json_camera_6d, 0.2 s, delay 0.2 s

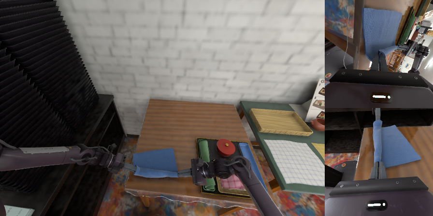R 95 341 665, -81 36 47, 7 -73 68, 2. L -149 325 683, 83 46 31, 55 -66 -51, 3. Base. Head 6 44. Camera 1453, 0 -72 -70
{"right": {"position": [0.095, 0.341, 0.665], "rotation": [-0.589, -0.579, -0.564, 0.068, -0.731, 0.679], "gripper": 0.002}, "left": {"position": [-0.149, 0.325, 0.683], "rotation": [0.023, -0.595, 0.803, 0.553, -0.662, -0.506], "gripper": 0.003}, "base": [0.000, 0.000, 0.000], "head": [0.106, 0.767]}

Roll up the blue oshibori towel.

{"right": {"position": [0.092, 0.366, 0.656], "rotation": [-0.586, -0.646, -0.490, 0.120, -0.667, 0.735], "gripper": 0.003}, "left": {"position": [-0.152, 0.350, 0.674], "rotation": [0.014, -0.588, 0.808, 0.551, -0.670, -0.497], "gripper": 0.004}, "base": [0.000, 0.000, 0.000], "head": [0.106, 0.768]}
